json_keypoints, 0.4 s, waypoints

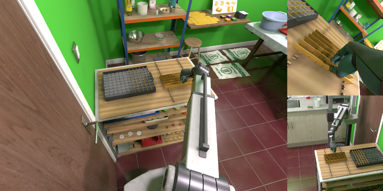R 706 -251 959, 6 1 -100, 100 6 6, 8, tips 15 36 122, 24 59 122, 6 59 123, -9 32 78, -18 32 70. Base. Head -10 50. Camera 29 157 1673, 63 -11 -77, -17 -99 0
{"arm": {"points": [698.5, -251.4, 1078.4, 692.1, -251.6, 957.8, 720.2, -249.8, 959.6], "thumb": [15.2, 35.8, 122.1], "index": [24.0, 58.9, 122.2], "middle": [6.4, 59.0, 123.2], "ring": [-8.6, 31.7, 78.2], "little": [-18.2, 32.2, 70.2]}, "base": [0.0, 0.0, 0.000], "head": [-0.170, 0.878]}

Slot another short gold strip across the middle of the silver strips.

{"arm": {"points": [700.2, -251.3, 1047.2, 693.6, -251.6, 926.5, 722.1, -249.6, 928.4], "thumb": [15.3, 35.7, 122.1], "index": [24.0, 58.9, 121.9], "middle": [6.5, 59.7, 123.2], "ring": [-8.7, 31.6, 77.8], "little": [-17.5, 32.5, 70.2]}, "base": [0.0, 0.1, 0.000]}
